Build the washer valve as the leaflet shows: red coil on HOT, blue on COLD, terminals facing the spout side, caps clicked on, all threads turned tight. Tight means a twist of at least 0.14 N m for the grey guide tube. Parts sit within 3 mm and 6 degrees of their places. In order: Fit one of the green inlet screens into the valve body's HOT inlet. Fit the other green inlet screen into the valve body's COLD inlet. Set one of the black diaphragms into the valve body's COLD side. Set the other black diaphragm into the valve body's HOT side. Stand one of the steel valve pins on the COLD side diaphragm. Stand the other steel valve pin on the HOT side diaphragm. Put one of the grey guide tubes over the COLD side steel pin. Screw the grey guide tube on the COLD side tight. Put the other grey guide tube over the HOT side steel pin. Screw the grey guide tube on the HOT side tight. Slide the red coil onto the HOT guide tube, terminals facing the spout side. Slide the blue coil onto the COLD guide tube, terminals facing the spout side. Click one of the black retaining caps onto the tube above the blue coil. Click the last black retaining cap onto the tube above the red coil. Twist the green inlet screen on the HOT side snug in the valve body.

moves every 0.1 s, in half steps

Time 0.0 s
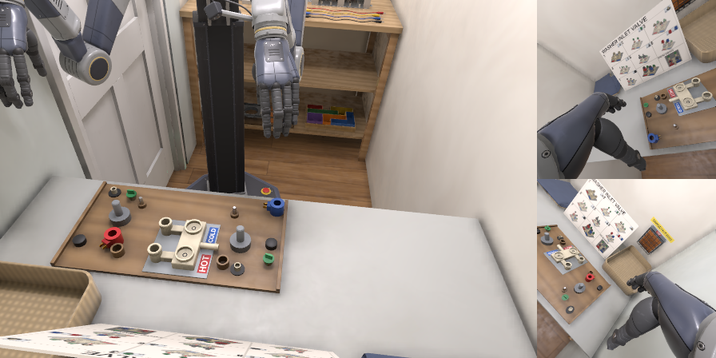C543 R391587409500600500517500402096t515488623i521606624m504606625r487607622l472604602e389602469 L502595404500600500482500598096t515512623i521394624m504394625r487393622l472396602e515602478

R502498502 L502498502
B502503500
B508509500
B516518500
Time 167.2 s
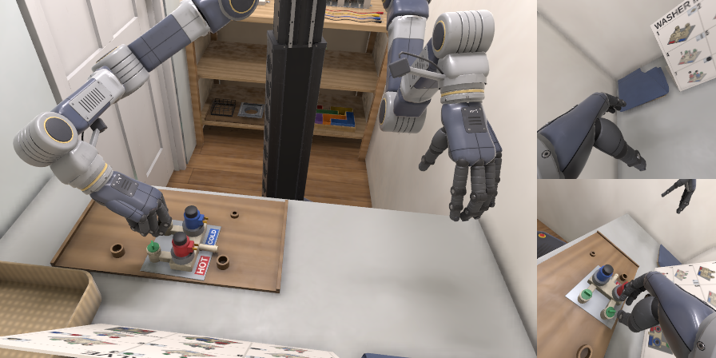C543 R447636364500600500600500494015t515532624i524562625m506562626r490540566l478539560e423592437 L574599358498600499485501599096t515512623i521394624m504394625r487393622l472396602e581608432

R502532504500432500500
R502520502500456500500
R500508502498478502500
R500502504
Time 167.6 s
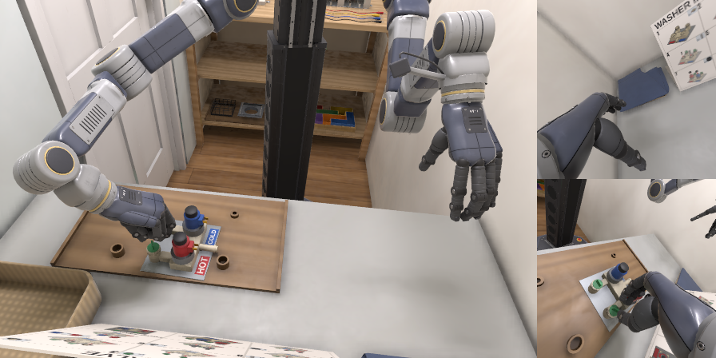C543 R447641364500600500595500531015t515532624i524562625m506562626r490540566l478539560e427588428 L574599358498600499485501599096t515512623i521394624m504394625r487393622l472396602e581608432

R500500504500498500500
hold
hold
R502508502t500503501i500496500m500495500
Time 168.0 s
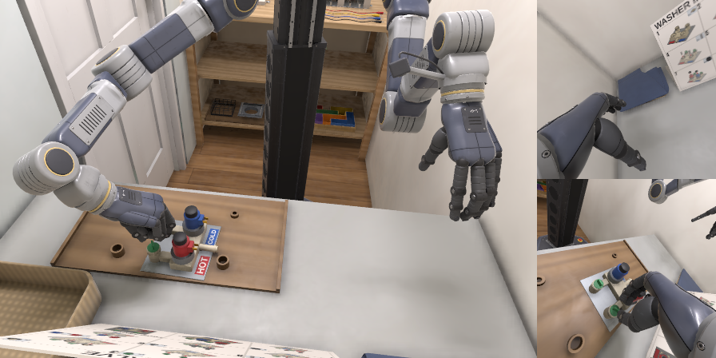C543 R447641364500600500595500532015t515532624i524562625m506562626r490540566l478539560e428588427 L574599358498600499485501599096t515512623i521394624m504394625r487393622l472396602e581608432

R502518502500498502500t500504501i500495500m500494500
R502524502t500505500i500494500m500494500
R502522502498498500500t500506500i500494500m500494500
R500516504t500506500i500494500m500494500
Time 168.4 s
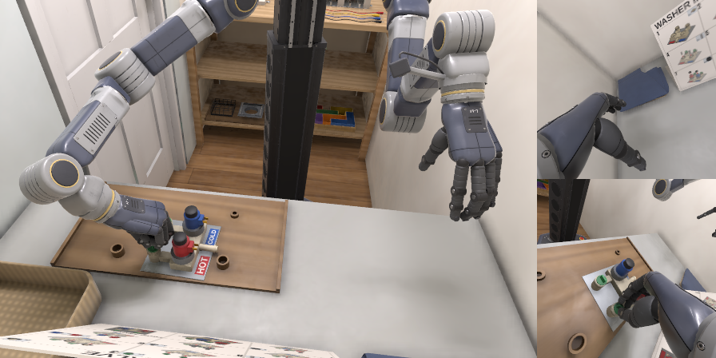C543 R447646364500600500594500533002t515537625i524555626m506554626r490540566l478539560e429590427 L574599358498600499485501599096t515512623i521394624m504394625r487393622l472396602e581608432

R500508504t500505500i500494500
R500504502t500504498i499498499m500498498
Rt501508497i499497498m500497498r500500497l501501498
R502502502i499497498
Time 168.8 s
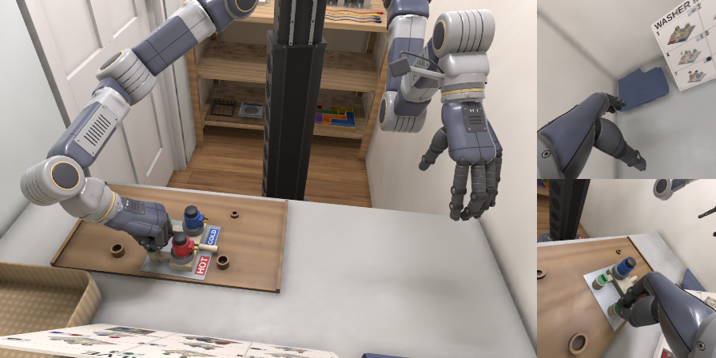C543 R447647364500600499594500533000t515537625i524552626m506553625r490540565l479539559e429590427 L574599358498600498485501599096t515512623i521394624m504394625r487393622l472396602e581608432

Ri500500499m500498499r500500497l501500497
Rt501507498i500500499r500500497l500500498
hold
R500500502500508500500i500501499r500500497l500500498
R500500502500518500500
